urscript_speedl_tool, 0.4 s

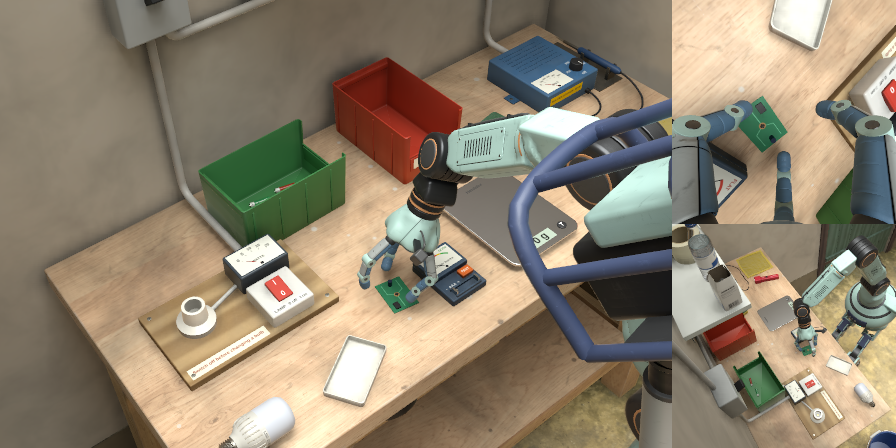R 51 1093 955, -38 90 -21, -81 -21 56, 78, tips 0 -47 147, 41 24 146, -41 23 147. Camera 2022, -3 71 71, 100 4 0

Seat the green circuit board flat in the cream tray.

speedl(in_tool([-0.007, -0.007, 0.016, 0.00, -0.03, 0.02]), a=5)
rq_move(115)
set_thumb([0.000, 0.000, 0.000])
set_index([0.000, 0.000, 0.000])
set_middle([0.000, 0.000, 0.000])
